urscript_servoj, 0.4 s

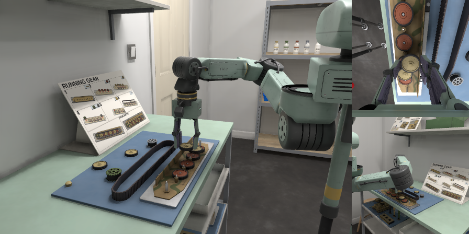R joints 76 104 -71 130 -68 95 -33, 564 -45 84, 1 -1 -100, 100 1 1, 47. Torso joints 619. Base. Camera 303 706 417, 35 -89 -29, -93 -37 -1
servoj([1.3240, 1.8205, -1.2449, 2.2694, -1.1803, 1.6520, -0.5800])
rq_move(155)
set_torso([0.619])
set_base([0.000, 0.000, 0.0000])

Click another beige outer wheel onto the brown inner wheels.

servoj([1.3241, 1.8088, -1.2595, 2.3328, -1.1845, 1.6235, -0.5252])
rq_move(174)
set_base([0.000, 0.000, -0.0001])
